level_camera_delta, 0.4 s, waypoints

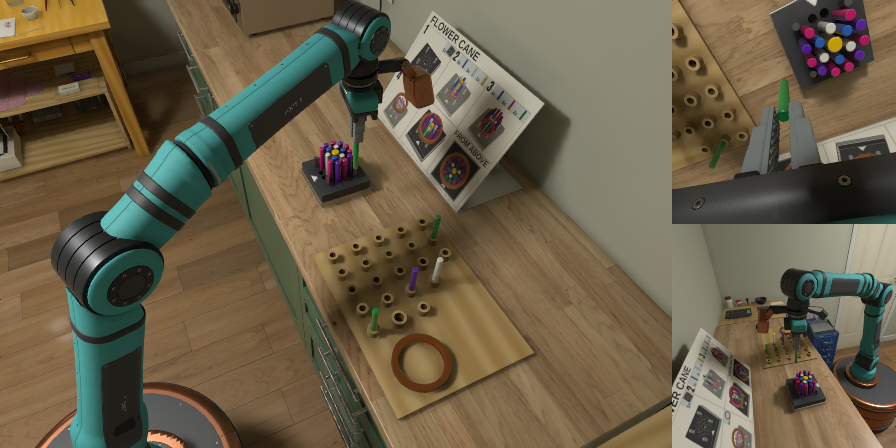R 43 655 788, 0 100 -1, -24 1 97, 11. Camera 861, 0 77 64, 100 0 0

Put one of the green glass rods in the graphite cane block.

R430503539500500500489
